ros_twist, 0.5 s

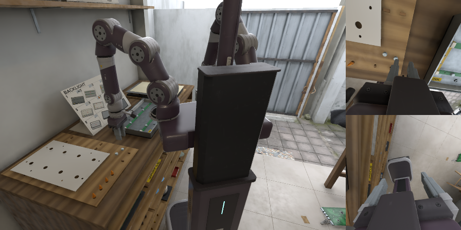R 334 -103 152, 0 0 -100, 0 -100 0, 94. L 196 404 80, 0 0 -100, 87 -49 0, 26. Base. Camera -607 278 637, 85 -16 -50, -19 -98 -1

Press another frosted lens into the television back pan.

right_twist: {linear: {x: -0.001, y: 0.001, z: 0.000}, angular: {x: 0.00, y: 0.00, z: 0.00}}
right_gripper: {position: 0.094}
left_twist: {linear: {x: -0.104, y: 0.036, z: -0.058}, angular: {x: 0.00, y: 0.00, z: 0.00}}
left_gripper: {position: 0.026}
cmd_vel: {linear: {x: 0.000, y: 0.000}, angular: {z: 0.000}}
